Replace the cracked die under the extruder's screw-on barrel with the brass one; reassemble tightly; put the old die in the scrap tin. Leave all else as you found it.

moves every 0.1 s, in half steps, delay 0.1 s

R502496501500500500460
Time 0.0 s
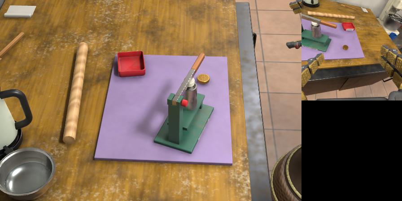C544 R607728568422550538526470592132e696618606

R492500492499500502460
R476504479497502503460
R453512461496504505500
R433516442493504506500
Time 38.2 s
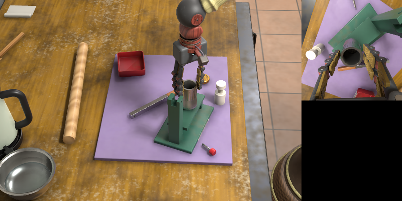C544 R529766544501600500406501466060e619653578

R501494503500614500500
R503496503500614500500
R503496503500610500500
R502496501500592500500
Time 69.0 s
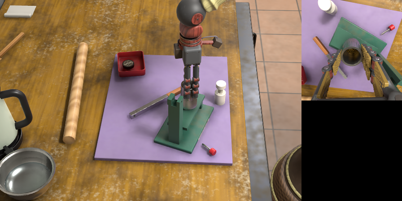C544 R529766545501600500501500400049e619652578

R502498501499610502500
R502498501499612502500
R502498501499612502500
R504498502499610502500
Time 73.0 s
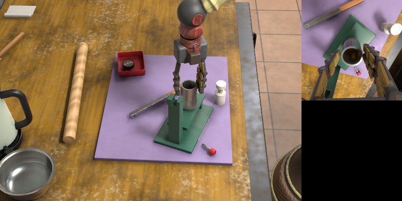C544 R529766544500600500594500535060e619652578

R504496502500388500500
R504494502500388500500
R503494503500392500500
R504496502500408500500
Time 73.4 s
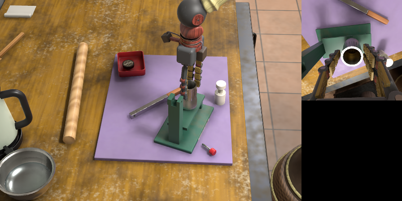C544 R529766544500600500548500588060e619652578

R502496501500430500484
R502496501500460500500
R503496503500482500500
hold
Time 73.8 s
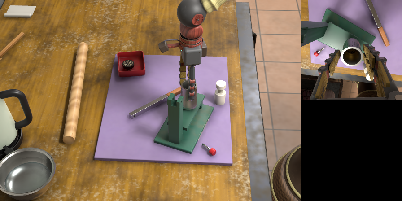C544 R529766544500600500487500599060e619652578

hold
hold
hold
hold
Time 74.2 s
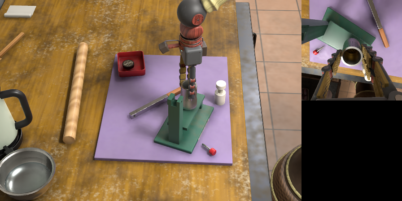C544 R529766545500600500484500599050e619652578

hold
R502498501500528500500
R502498501500558500500
R502500501499586502500
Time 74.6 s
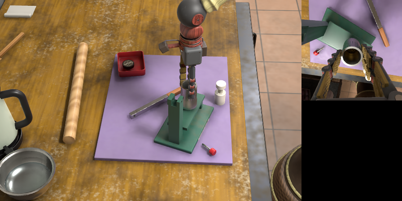C544 R529766545500600500486500599049e619652578

R502500501499602502500
R502500501500610500500
R502500501498612499500
R502500501497614501500
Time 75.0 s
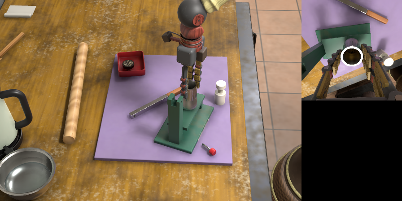C544 R529766545500600501558499581049e619652578

R502500501497614501500
R502500501497614501500
R502502501499614502500
R502502501499612502500
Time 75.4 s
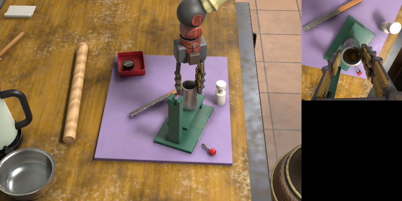C544 R529766545501600501598499522049e619652578

R502502501499612502500
R502502501498614504500
R502502501498614504500
R502500501498614504500
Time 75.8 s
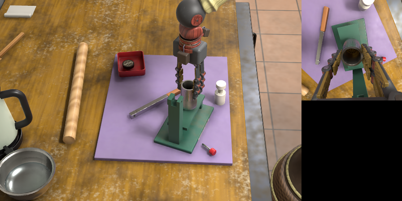C544 R529766545501600501575500434049e619653578

R502500501499612502500
R502500501499612502500
R502500501499614502500
R502500501499614502500
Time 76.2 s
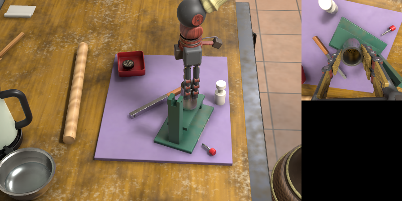C544 R529766545500600500503500400049e619652578

R502500501499614502500
R502500501499612502500
R502500501497612501500
R502500501497614501500
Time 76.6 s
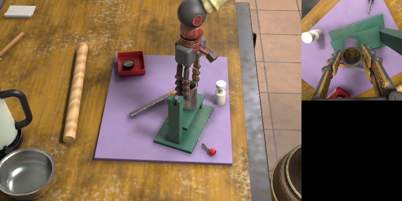C544 R529766545500600501428501431049e619652578

R502500501497614501500
R502500501499614502500
R502500501499612502500
R504500502499612502500
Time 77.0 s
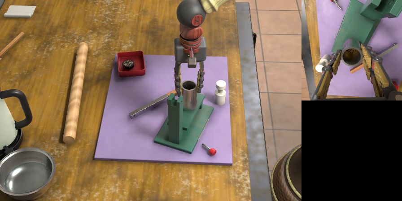C544 R529767545501600501400501507049e619653578

R504500502499610502500
R504500502499596502500
R504500502499574502510
R504500502501540503500
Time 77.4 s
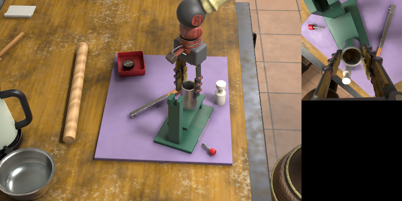C544 R529767545501600500434500575049e619653578

R504500502502510501500
R504500502502494501500
R504498502499488502500
R502494501499472502500
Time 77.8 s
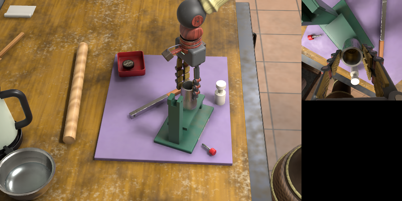C544 R529767545500600501446500584055e619653578

R503494503500450500500
R503496503502422501500
R501496503502400501500
R502496501500390500500
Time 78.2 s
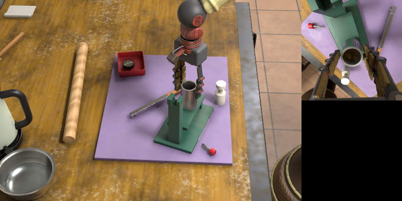C544 R529767545500600500426500567059e619652578

R504496502500386500500
R503496503500386500500
R503496503502388501500
R504496502502388501500
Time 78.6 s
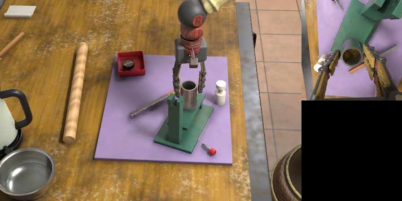C544 R529767545500600500402500483059e619652578

R502496501501386498500
R501496503501386498500
R501498503500388500500
R504496502500388500500
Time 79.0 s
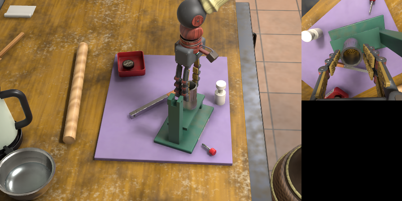C544 R529767545500600500446500416059e619653578

R504494502502388501500
R503494503502386501500
R503496503500386500500
R501496503500388500500
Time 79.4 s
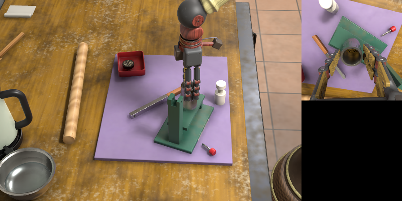C544 R529767545500600501515501401059e619652578

R502496501500388500500
R502496501502388501500
R504496502502388501500
R504496502500386500500
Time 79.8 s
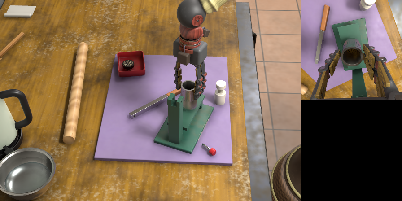C544 R529767545500600500588500453059e619652578

R504496502500386500500
R501496503500388500500
R502496501502388501500
R502496501502386501500
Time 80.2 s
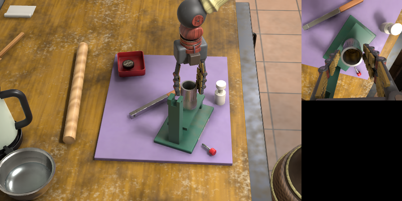C544 R529767545500600500597500524059e619652578

R504494502500386500500
R504494502500388500500
R503496503500392500500
R504496502500408500500
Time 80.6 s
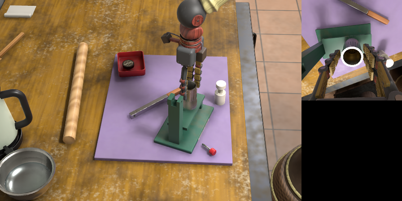C544 R529767545500600500539500592059e619652578

R504496502500430500484
R504496502500458500500
R503496503500482500500
hold
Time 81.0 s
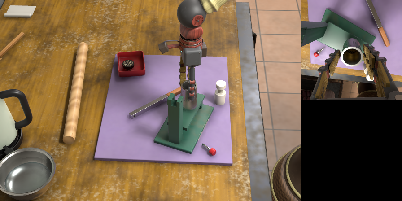C544 R529767544500600500487500599059e619652578

hold
hold
hold
hold
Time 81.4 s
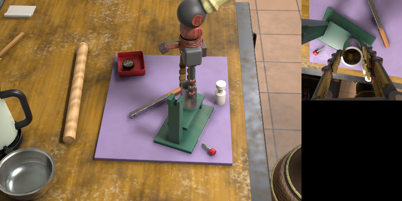C544 R529767544500600500485500599049e619652578

hold
R504498502500526500500
R504498502500556500500
R502500501500584500500
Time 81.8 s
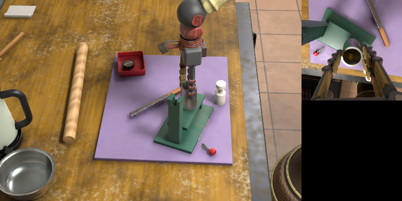C544 R529767544500600500487500599049e619652578

R502500501500600500500
R504502502499608502500
R504502502499610502500
R504502502497610501500
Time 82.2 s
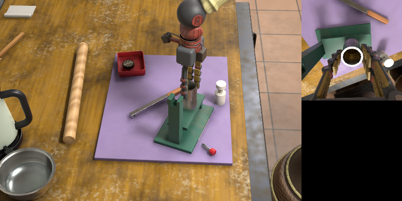C544 R529767545500600501557500582049e619653578

R504502502497610501500
R504502502497610501500
R504504502497610501500
R504504502499610502500
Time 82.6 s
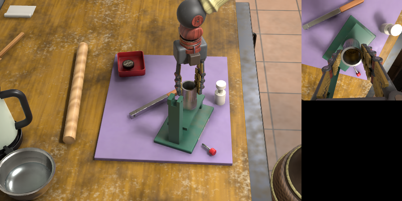C544 R529767545500600501599500516049e619653578

R504504502499610502500
R504504502499610502500
R504504502499610502500
R504504502499610502500
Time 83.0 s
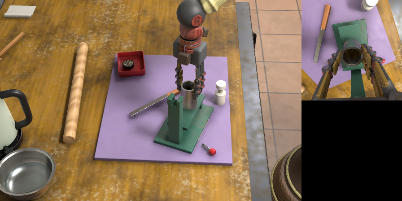C544 R529767545500600500580500439049e619653578

R504504502499608502500
R502504501499596502500
R502504501500582500500
R502504501500566500500
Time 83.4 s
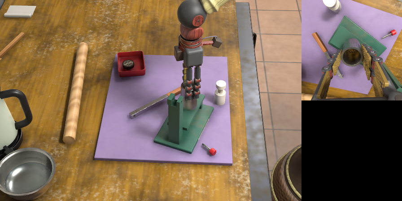C544 R529767545500600500515500401049e619653578

R502504501499554502490
R502504501499544502500
R502504501499540502500
R502504501500534500500
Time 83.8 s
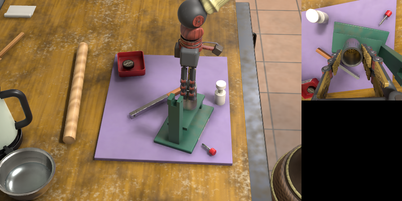C544 R529767545500600501479501402049e619653578

R499504502500526500500
R499502502499516502500
hold
R498502504499506502500
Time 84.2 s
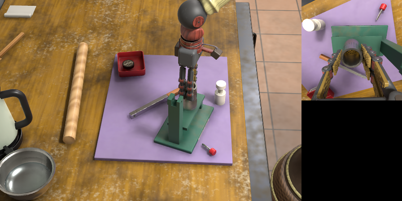C544 R530767544500600501460501408048e619653578

hold
hold
hold
R498502504499506502513
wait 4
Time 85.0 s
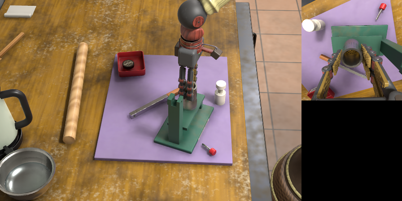C544 R529768544500600501459501409050e619653578

hold
hold
hold
hold
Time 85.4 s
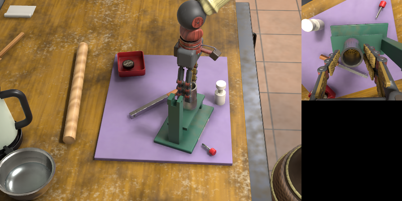C544 R529768545500600500457500410061e619653578

hold
hold
R504474502
R506450502499498502487
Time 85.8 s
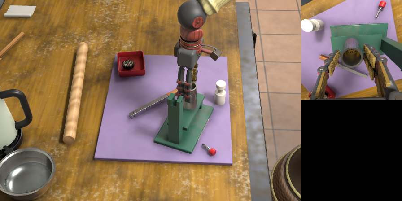C544 R529768545500600501457500410061e619653578

R507426503500494504500
R514424508501486507500
R524442516501478509500
R538468529500472511500
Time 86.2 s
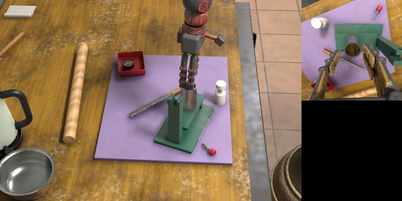C544 R531754545495600500464499407056e625646580

R548492535501468513500
R555502540502466516500
R564516544502466516500
R567522547502466516500
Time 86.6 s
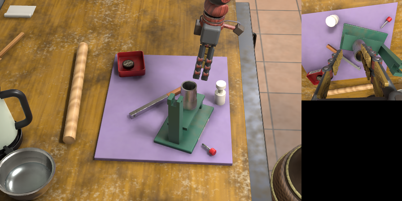C544 R541753553485599499487497401048e637636585

R566530545502466516500
R559534540500466515500
R551542534501466513500
R543546531501470513500
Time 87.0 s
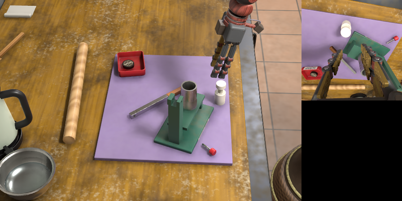C544 R554761561474596494513497401048e650630591

R530548521502476512500
R517542511501482509500
R507524505500490504500
hold
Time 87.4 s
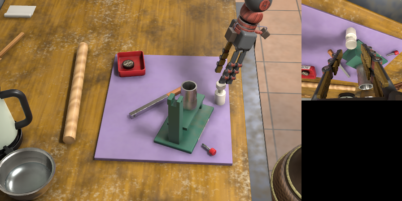C544 R559771565468594490529500404048e652631594

R504496502
hold
hold
hold
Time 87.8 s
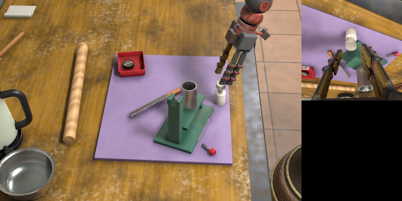C544 R559771565468594490530500404048e652631594

R501514503
R501532503
R504538502
R502530501500498500473
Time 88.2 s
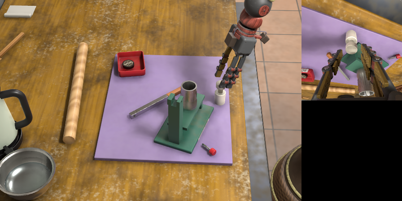C544 R559775565468594490530500404048e650633593

R504516502
R503504503
hold
hold
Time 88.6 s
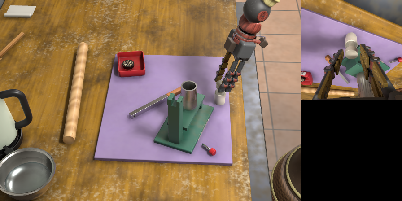C544 R559780565469594490530500405039e647635592

hold
hold
hold
hold
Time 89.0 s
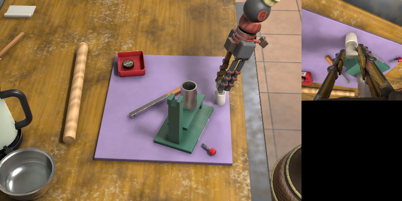C544 R559779565469594490530500405032e647635592

R502474501
R502448501
R500414500500498500500
R498396499
